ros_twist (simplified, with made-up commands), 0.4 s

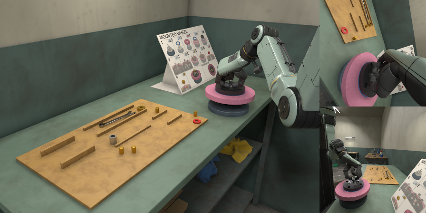R 599 -283 103, 20 -45 -87, 84 54 -9, 0, tips 21 42 129, 24 68 131, 8 54 77, -14 51 68. Base. Camera -116 556 493, 75 -52 -41, -57 -82 0

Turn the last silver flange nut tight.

twist: {linear: {x: 0.004, y: 0.003, z: -0.002}, angular: {x: -0.01, y: -0.01, z: 0.29}}
gripper: {position: 0.000}
thumb: {thumb_x: -0.017, thumb_y: -0.080, thumb_z: 0.053}
index: {index_x: -0.017, index_y: 0.070, index_z: 0.053}
middle: {middle_x: 0.000, middle_y: 0.000, middle_z: 0.003}
ring: {ring_x: 0.000, ring_y: 0.000, ring_z: 0.000}
cmd_vel: {linear: {x: 0.000, y: 0.000}, angular: {z: 0.000}}
